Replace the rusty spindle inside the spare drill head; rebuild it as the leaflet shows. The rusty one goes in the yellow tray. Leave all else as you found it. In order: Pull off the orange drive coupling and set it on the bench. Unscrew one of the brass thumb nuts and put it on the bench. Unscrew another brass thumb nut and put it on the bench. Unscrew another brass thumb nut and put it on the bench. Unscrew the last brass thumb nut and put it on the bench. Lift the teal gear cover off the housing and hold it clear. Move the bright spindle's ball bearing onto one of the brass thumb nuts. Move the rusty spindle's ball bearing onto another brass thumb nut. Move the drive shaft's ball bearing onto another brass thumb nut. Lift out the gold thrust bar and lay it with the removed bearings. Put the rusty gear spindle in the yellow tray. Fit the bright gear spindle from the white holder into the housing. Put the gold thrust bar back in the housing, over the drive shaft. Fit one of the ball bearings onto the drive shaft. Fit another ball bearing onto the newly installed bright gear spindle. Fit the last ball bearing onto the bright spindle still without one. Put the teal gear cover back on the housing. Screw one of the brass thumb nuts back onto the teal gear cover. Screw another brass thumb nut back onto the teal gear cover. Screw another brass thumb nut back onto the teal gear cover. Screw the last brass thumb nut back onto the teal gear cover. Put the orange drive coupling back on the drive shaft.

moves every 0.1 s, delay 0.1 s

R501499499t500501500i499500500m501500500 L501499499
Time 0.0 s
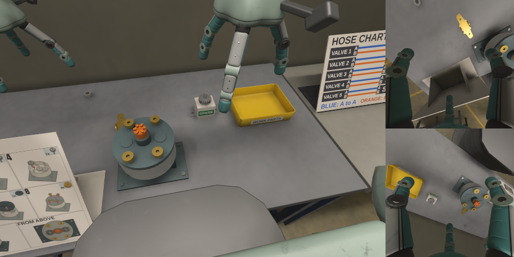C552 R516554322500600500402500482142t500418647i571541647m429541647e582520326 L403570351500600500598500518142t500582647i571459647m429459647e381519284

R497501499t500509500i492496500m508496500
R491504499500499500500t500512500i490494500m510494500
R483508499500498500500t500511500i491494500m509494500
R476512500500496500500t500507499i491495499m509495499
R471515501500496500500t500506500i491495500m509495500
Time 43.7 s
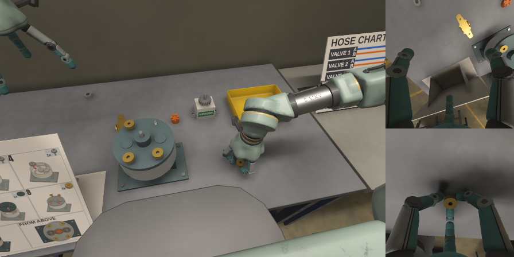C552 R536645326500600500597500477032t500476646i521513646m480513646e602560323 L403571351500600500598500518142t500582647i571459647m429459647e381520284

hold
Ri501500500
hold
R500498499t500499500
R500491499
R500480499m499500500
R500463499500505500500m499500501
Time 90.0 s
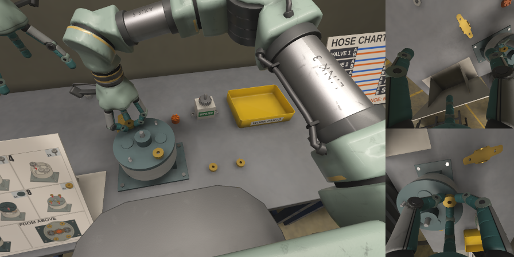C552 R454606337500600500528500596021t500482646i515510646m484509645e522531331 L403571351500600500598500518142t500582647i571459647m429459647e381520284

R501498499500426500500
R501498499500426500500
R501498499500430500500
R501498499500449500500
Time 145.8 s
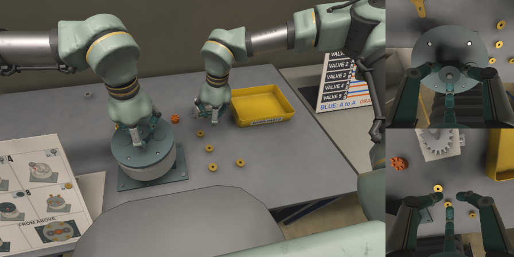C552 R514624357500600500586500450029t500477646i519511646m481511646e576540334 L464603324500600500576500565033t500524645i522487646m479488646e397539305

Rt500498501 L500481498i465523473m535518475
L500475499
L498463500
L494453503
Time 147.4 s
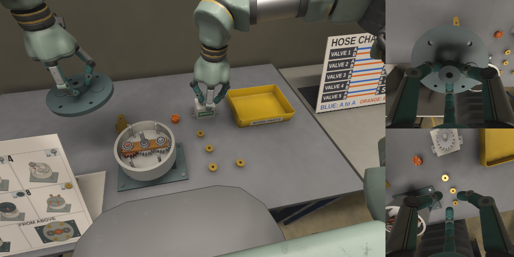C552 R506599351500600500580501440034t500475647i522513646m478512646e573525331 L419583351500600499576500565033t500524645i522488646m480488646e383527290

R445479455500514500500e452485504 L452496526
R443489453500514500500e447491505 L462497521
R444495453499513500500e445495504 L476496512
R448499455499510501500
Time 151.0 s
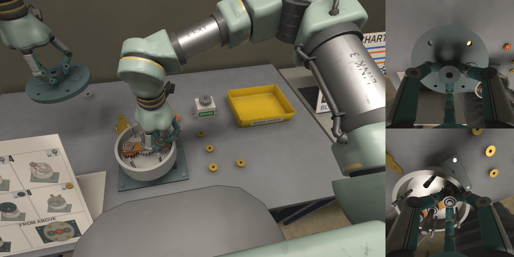C552 R476613327500600500565500424025t500479646i518510646m482510646e543533336 L405584360500600500576500565033t500524645i522488646m480488646e385528292

R501496499t500505498i494496497m506497498
R501492499t500505498i493496497m507496497
R501487499t500506498i492495497m508495497
R501483499500500500500t500507498i491494496
R502475499t500508497i490494495m509495496 Lt501473485i463522471m533519476
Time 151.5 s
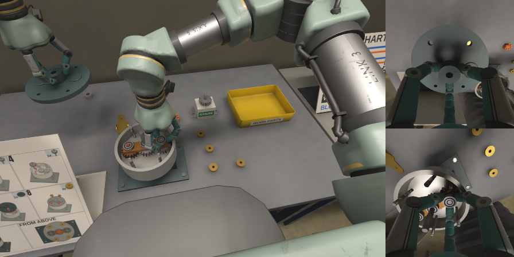C552 R476611327500600500565501424023t500480646i517510646m483510645e543531335 L405584360500600500576500565033t500524645i522488646m480488646e385528291

R502463499i489494495
R512456499
R531456498i489493494m510494495
R552466497
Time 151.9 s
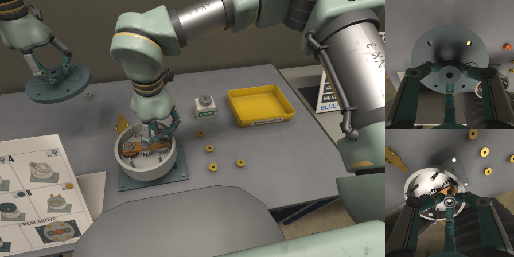C552 R477600327500600500565500424023t500480646i517510646m483509646e548524333 L405584360500600500576500565033t500525645i522487646m480488646e385528291

R569479497t500509496
R578490497m511494495
R582497497i489492494
R581503497t500510495i487491493m513493493
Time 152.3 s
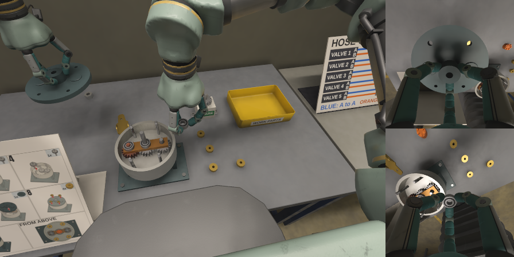C552 R498594326499600501565501424023t500480646i517510645m483509646e571520329 L405583360500600500576500565033t500525645i522487646m480488646e385528292

R579512496t500511495
R573525497
R564540497
R552555497
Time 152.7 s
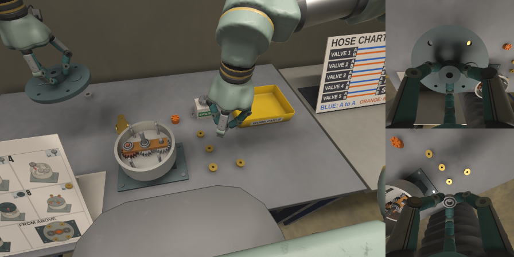C552 R522598326499600500565501424022t500480646i517509645m484509645e594527322 L404583360500600500576500565033t500525645i522487646m480488646e384528292

R540566497e530540494
R528572498
R518574498
R510568498
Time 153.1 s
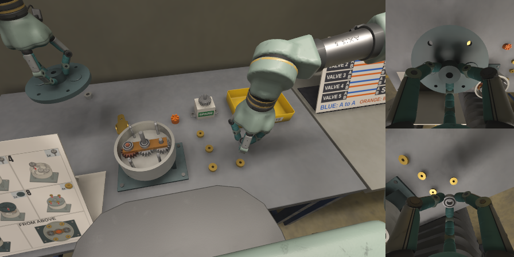C552 R535619326500600500565500424022t500480646i517509645m484509645e602540321 L404583360500600500576500565033t500525645i522487646m480488646e384528292

R506558498
R503543498
R501529498
R500517498
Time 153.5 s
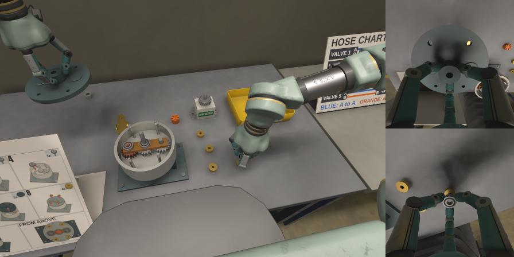C552 R537638325500600500565500424022t500480646i517509645m484509645e601551323 L404583360500600500576500565033t500525645i522487646m480488646e384528291

hold
Lt501473485i463523470
hold
hold
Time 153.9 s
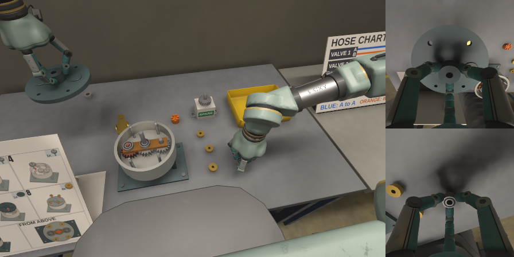C552 R537641325500600500565500424022t500480646i517509645m484509645e601552324 L404583360500600500576500565033t500525645i522487646m480488646e384528292

hold
hold
R500499499
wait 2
Rt500505498i493495497m506496498
Rt500499500i499500500m501500500
Rt500498500i501501500m499501500
Rt500498500i502501500m498501500 Lt501473485i463523469m533518477
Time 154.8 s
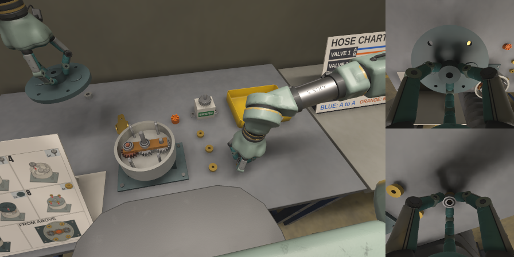C552 R537641326500600500565500424026t500478646i518510646m482510646e601552324 L404583360500600500576500565033t500525645i522487646m480488646e384528292

R500499499
hold
R500498499
R500497498
R500490498
R501480498
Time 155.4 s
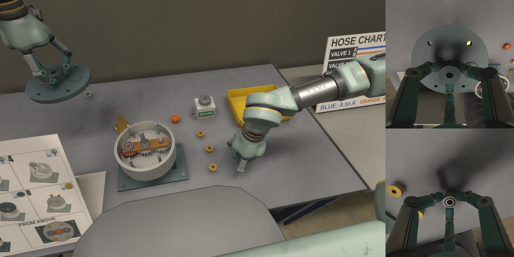C552 R537641325500600500565500424028t500478646i519511646m481510646e601552324 L404583360500600500576500565033t500525645i522488646m480488646e384528292

R500463499500497500500e503475496
R498446499500493500500t500499500i501501500m499501500e503463494
R494433499500488500500t500498500m498501500e499454493
R489426498500483500500i502501501m498502501e495450493
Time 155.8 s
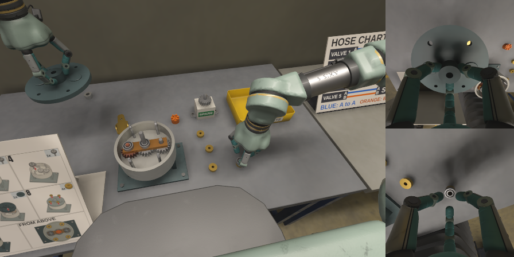C552 R536627326500600500569501428030t500477646i520511646m480511646e602542322 L404583360500600500576500565033t500525645i522488646m480488646e384528291

R481424497500480500500t500499501e487449495
R472426497500478500500
R459435497499477500500t500499500i501501500m499500500
R446447496499477499500
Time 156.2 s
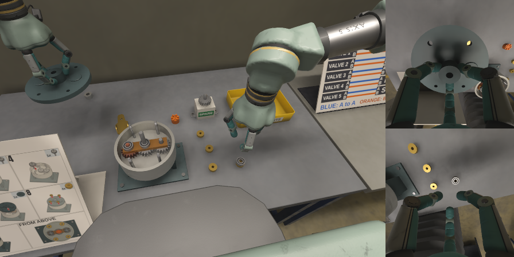C552 R528603325499600501584501446033t500475647i521512647m479512647e596526321 L404583360500600500576500565033t500525645i522488646m480488646e384528292

R434462496499477499500
R426477495500477500500
R422488495500477500500
R421495495500477501500
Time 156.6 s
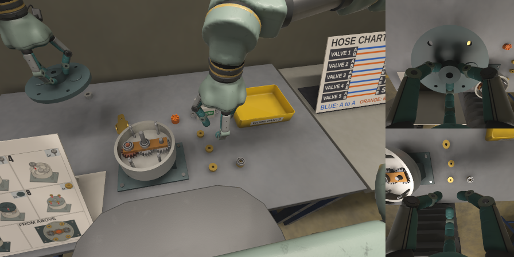C552 R506594325501600500595499469034t500475646i522513647m478512647e574518327 L404583360500600500576500565033t500525645i522488646m480488646e385528292

R421497495500477501500
R421499495500478501500
R421499495500478501500
R421499495500477501500
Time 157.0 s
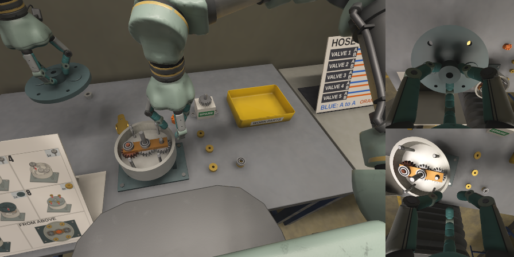C552 R480593324501600500600499493034t500475646i522513647m478512647e548518331 L404583360500600500576500565033t500525645i522488646m480488646e385528291

R424505495501478501500
R431516495501481501500
R447529496501487501500 L502496498
R468540498500492501500
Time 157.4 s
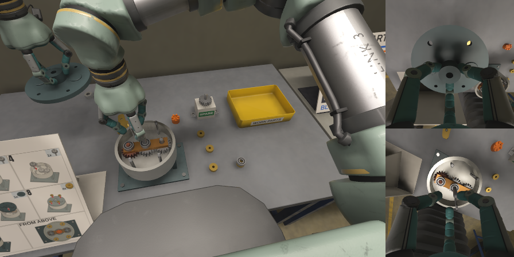C552 R458597323501600500599499515034t500475646i522513647m478512647e526522329 L405583360500600500576500565033t500525645i522488646m480488646e385528292

R487541499
R498534499
R501524498 Lt501473485i464523470m533517478
R502517498
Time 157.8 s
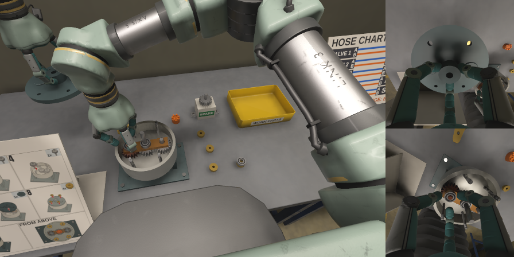C552 R454609322500600499598500519034t500475646i522513647m478512647e521530330 L405583360500600500576500565033t500525645i522488646m480488646e385527291

R501512498
R501507499
Rt500499501
Rt500497502
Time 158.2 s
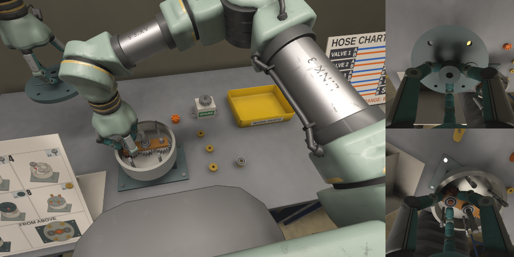C552 R454612323500600500598500519032t500478645i522513647m478512647e520532331 L405583360500600500576500565033t500525645i522488646m480488646e385528292

Rt500496502
Rt500495502
Rt500500502i496498500m504498500
Rt500502501i491495500m509495500
Rt500503501m504498500
Rt500505501i500500499m500500499
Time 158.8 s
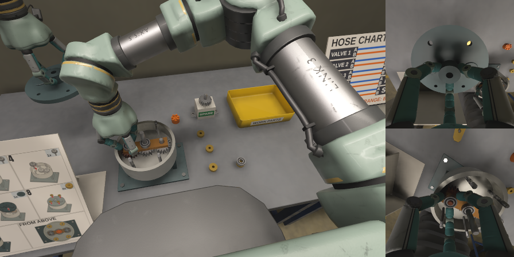C552 R454613323500600500598500519026t500480646i518511647m482510647e520532331 L405583360500600500576500565033t500525645i522488646m480488646e385528291

Rt500501500i497498499m503498499
Rt500505497i490494496m511494496
Rt500509495i484490493m517491493
Rt500512494i480489490m519489490
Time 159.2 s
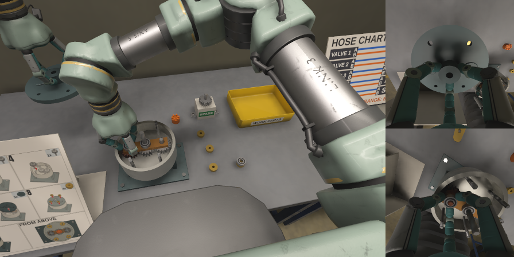C552 R454613323500600500598500519024t500481647i518510647m482510647e520532331 L405583360500600500576500565033t500525645i522488646m480488646e385528292

Rt500512494
R501495499
R501490499i481491490m519491490
R501484499
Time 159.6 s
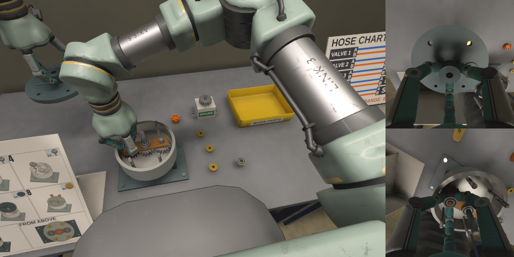C552 R454612322500600500598500519022t500482646i517509647m482509647e520532330 L405583360500600500576500565033t500525645i522488646m480488646e385528291

R502479499
R502469498
R505460498
R521456498
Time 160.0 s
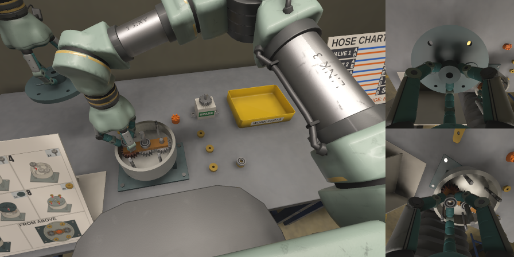C552 R454606322500600500598500519022t500482646i517510647m483510647e522526329 L405583360500600500576500565033t500525645i522488646m480488646e385528291

R540459498
R561471498 Lt501473486m532517479
R573484498
R580494498
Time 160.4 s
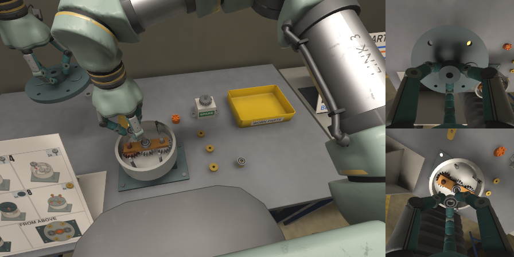C552 R466594322500600500598500519022t500482646i517510647m483510647e538518330 L405583360500600500576500565033t500525645i522488646m480488646e385528292

R581500497
R580508497t500511495i480491490m518489490e574501499
R577518497
R568533497
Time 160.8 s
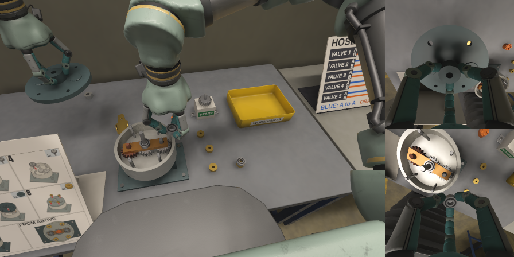C552 R491595322499600500598501519022t500482646i517510647m483510647e562518330 L404583360500600500576500565033t500525645i522488646m480488646e384528291

R558548497 Lt501473485
R545561497t500509496i483492492m516492492
R534569498t500507497i486494493m514494494
R523573498t500508497i485493493m515493493
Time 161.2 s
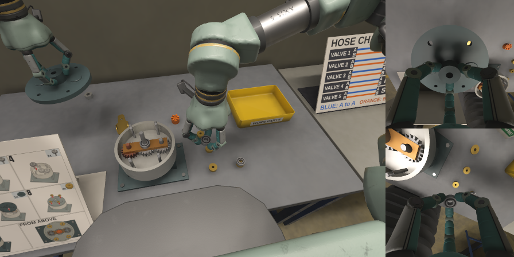C552 R509611322500600500598500519022t500482646i517510647m482509647e575530332 L404584360500600500576500565033t500525645i522488646m480488646e384528292

R515573498t500510496i484492492m517492492
R508564497t500511495i482491491m519491491
R505551497t500512494i481491490m519491490
R502535498
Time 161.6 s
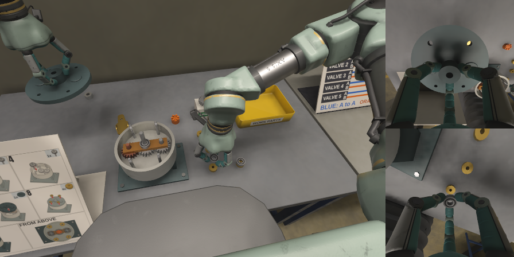C552 R514633321500600499598500519022t500482646i516510647m483509647e575545335 L404584360500600500576500565033t500525645i522488646m480488646e384528291

R501522498
R501512499t500507497i486493493m514494493
hold
R501501499
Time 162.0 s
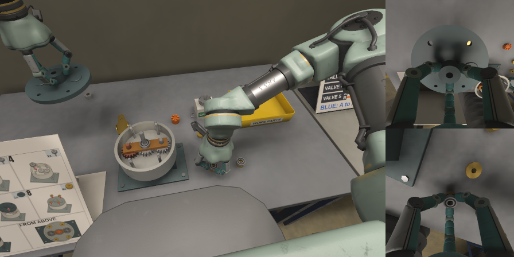C552 R514641321500600499598500519023t500482646i516510647m482510647e575550335 L404584360500600500576500565033t500525645i522488646m480488646e384528291

hold
hold
Rt500504498i493497497m508497497
Rt500501500i499500500m500500501
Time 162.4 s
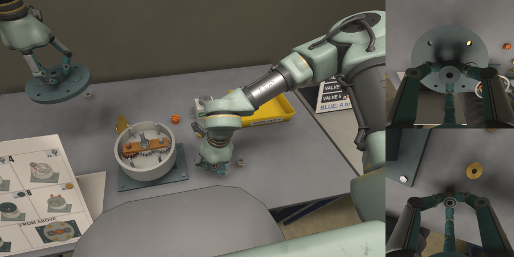C552 R514642321500600500598500519023t500481646i517510647m482510647e575550335 L404584360500600500576500565033t500525645i522488646m480488646e384528291

Rt500499500i501501500m499501500
Rt500497500i502501500m498501500
Rt500496499i503502499m497502499
Rt500496500i503502500
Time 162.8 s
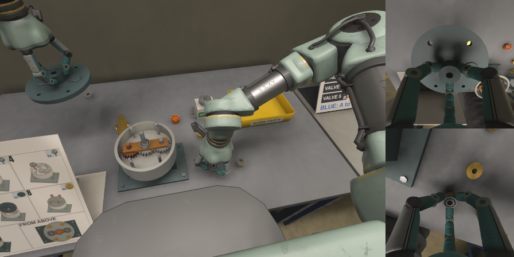C552 R514642321500600500598500519029t500478646i519512647m480511647e575550335 L404584360500600500576500565033t500525645i522488646m480488646e384528291

Rt500498500i503502500
Ri502501500 Lt501473485i464523469m531518479
R501498499t500499501 Lt501473485
R501497499 Lt501473485
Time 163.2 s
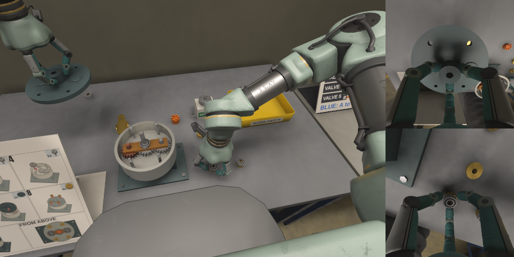C552 R514642321500600500598500519034t500476646i522513647m478512647e575550335 L404584360500600500576500565033t500525645i522488646m479489646e384528291

R501490499t500499500i500499500 Lt501472485i464523470m531517479
R501479499e501483498
R500462499
R498444499500500501500
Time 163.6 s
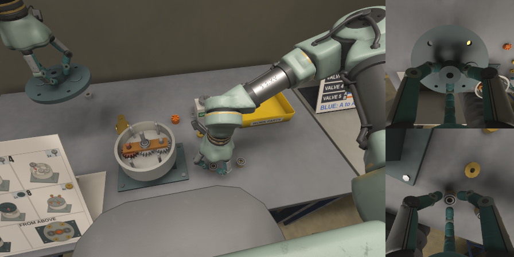C552 R514636321500600500598500519034t500475647i522512647m478512647e575545335 L404584360500600500576500565033t500525645i521488646m479489646e384528291

R494430499500500502500
R489422499500500503500
R480422499499500504500
R469425500499500504500
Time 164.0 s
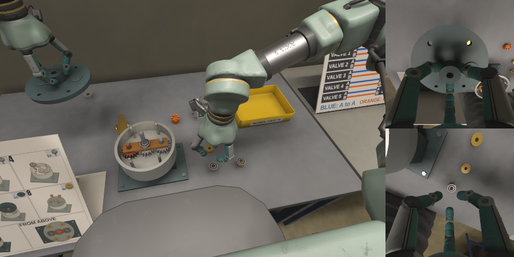C552 R511613322497600500598503518034t500475646i522512647m478512647e578530331 L404584360500600500576500565033t500525645i521488646m479489646e384528291

R454436501499500504500
R441449502499500503500
R430465502499500503500e440483505
R423480503499500504500e432493506
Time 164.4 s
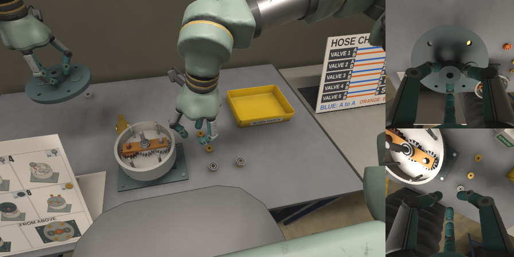C552 R494596323493600499598507518034t500475646i522512647m478512647e565520331 L404584360500600500576500565033t500525645i521488646m479489646e384528292

R422496503499500504500
R424510503499500504500
R439525502
R462539501 Lt501472485i465524470m532516479
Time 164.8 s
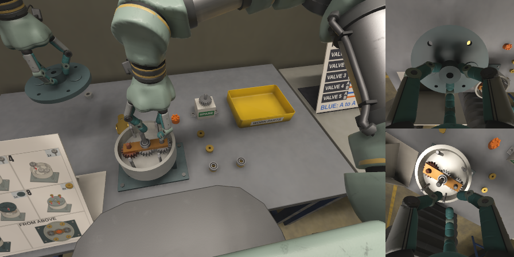C552 R469597324490599497598510518034t500475646i522512647m478512647e544522332 L404583360500600500576500565033t500525645i521488646m479489646e385528291

R484543500
R497537499
R501527499
R502520498501500501500
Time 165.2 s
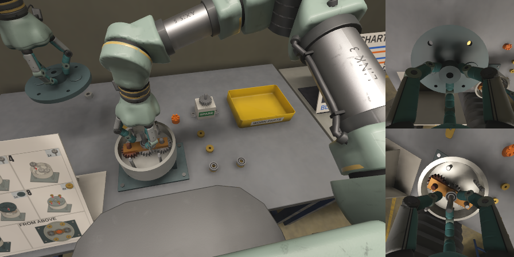C552 R465609325489599497598511518034t500475646i522512647m478512647e538531334 L405583360500600500576500565033t500525645i522488646m480488646e385528291

R501514498
hold
hold
hold
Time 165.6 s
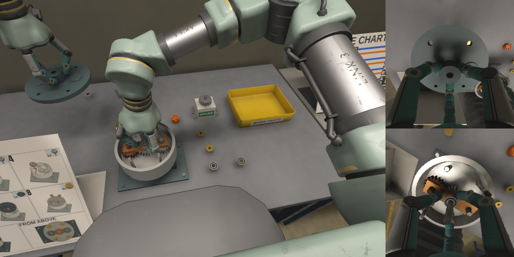C552 R465613324489599498598511518034t500475646i522512647m478512647e538533335 L405583360500600500576500565033t500525645i522488646m480488646e385528291

hold
Rt500508501i495497500m505497500
Rt500511501
Rt500506500i495497500m505497500
Rt500502499i497499499m503499499
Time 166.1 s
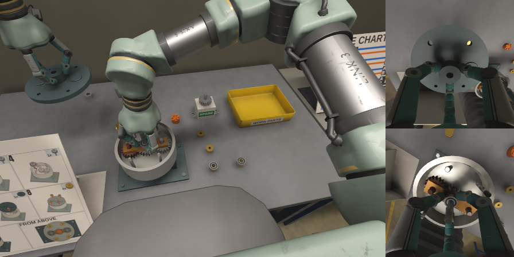C552 R464612325488599498598512518026t500482648i519511648m481511648e538533335 L405583360500600500576500565033t500525645i522488646m480488646e385528292

Rt500506497i491495496m509495496
Rt500511494i485492492m514492492
Rt500514493i482490490m517491490
Rt500512494m517491491
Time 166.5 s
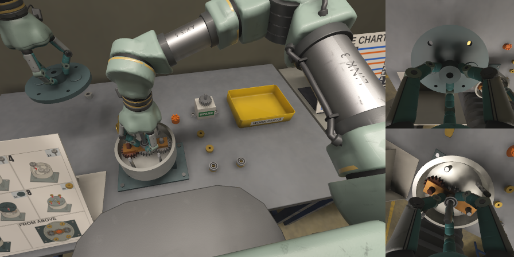C552 R465613325489599498598512518022t500483646i518509647m482509646e538533335 L405583360500600500576500565033t500525645i522488646m480488646e385528292

R502498499i482492491
R502494499
R502490499
R501487499
R502486499
